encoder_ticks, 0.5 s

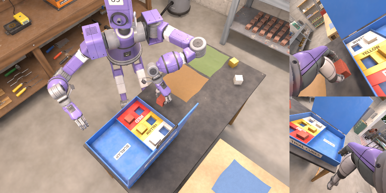R joints 29 55 25 114 73 -90 -14, 431 -390 179, 0 0 -100, 91 42 0, 96, tips 15 -12 123, 21 106 124, 4 106 125, -13 107 122. L joints 120 40 -106 133 54 -96 130, 429 118 132, -2 -8 -100, -83 -55 6, 44, tips 15 -16 124, 23 -76 126, 6 -76 125, -10 -43 55. Torso joints 424. Base. Camera 1129 -147 1300, -54 12 -83, 30 95 -6
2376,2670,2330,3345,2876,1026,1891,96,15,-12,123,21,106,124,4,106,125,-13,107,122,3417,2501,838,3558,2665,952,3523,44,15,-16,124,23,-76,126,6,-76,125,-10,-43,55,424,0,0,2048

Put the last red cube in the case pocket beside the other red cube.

2375,2669,2331,3345,2876,1027,1890,96,15,-12,123,21,106,124,4,106,125,-13,107,122,3374,2243,887,3450,2712,900,3626,30,17,-40,119,22,-64,123,6,-62,121,-10,-43,55,425,0,0,2048
